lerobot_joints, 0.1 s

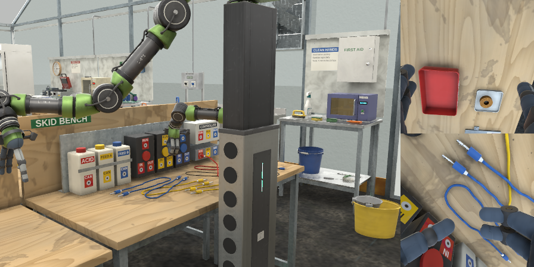R joints -27 -13 106 -32 -66 -116, 421 -95 138, 7 10 -99, -88 47 -2, 28, tips 0 -23 130, 12 22 130, -12 22 131. L joints 58 33 61 -36 -113 -67, 317 715 221, 0 0 -100, -100 0 0, 126, tips 0 75 145, 12 -74 147, -12 -74 147. Torso joints 830. Base. Camera -932 1218 546, 65 -74 -16, -75 -66 0
{"right_j1.pos": -27.4, "right_j2.pos": -13.4, "right_j3.pos": 106.4, "right_j4.pos": -32.2, "right_j5.pos": -65.9, "right_j6.pos": -115.8, "right_grip.pos": 22, "right_thumb_x.pos": 0.0, "right_thumb_y.pos": -23.1, "right_thumb_z.pos": 129.8, "right_index_x.pos": 11.5, "right_index_y.pos": 21.9, "right_index_z.pos": 130.4, "right_middle_x.pos": -11.5, "right_middle_y.pos": 21.9, "right_middle_z.pos": 130.7, "left_j1.pos": 58.1, "left_j2.pos": 33.1, "left_j3.pos": 61.1, "left_j4.pos": -36.5, "left_j5.pos": -113.3, "left_j6.pos": -67.1, "left_grip.pos": 100, "left_thumb_x.pos": 0.0, "left_thumb_y.pos": 75.2, "left_thumb_z.pos": 145.4, "left_index_x.pos": 11.5, "left_index_y.pos": -74.1, "left_index_z.pos": 146.5, "left_middle_x.pos": -11.5, "left_middle_y.pos": -74.1, "left_middle_z.pos": 146.5, "t1.pos": 829.6, "forward.pos": 0.0, "left.pos": 0.0, "turn_left.pos": 0.0}

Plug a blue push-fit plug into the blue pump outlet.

{"right_j1.pos": -35.6, "right_j2.pos": -9.7, "right_j3.pos": 103.0, "right_j4.pos": -30.0, "right_j5.pos": -63.3, "right_j6.pos": -119.0, "right_grip.pos": 22, "right_thumb_x.pos": 0.0, "right_thumb_y.pos": -23.0, "right_thumb_z.pos": 129.8, "right_index_x.pos": 11.5, "right_index_y.pos": 22.5, "right_index_z.pos": 130.6, "right_middle_x.pos": -11.5, "right_middle_y.pos": 21.8, "right_middle_z.pos": 130.8, "left_j1.pos": 58.1, "left_j2.pos": 33.1, "left_j3.pos": 61.1, "left_j4.pos": -36.4, "left_j5.pos": -113.3, "left_j6.pos": -67.2, "left_grip.pos": 100, "left_thumb_x.pos": 0.0, "left_thumb_y.pos": 75.2, "left_thumb_z.pos": 145.4, "left_index_x.pos": 11.5, "left_index_y.pos": -74.1, "left_index_z.pos": 146.5, "left_middle_x.pos": -11.5, "left_middle_y.pos": -74.1, "left_middle_z.pos": 146.5, "t1.pos": 829.6, "forward.pos": 0.1, "left.pos": 0.0, "turn_left.pos": 0.0}
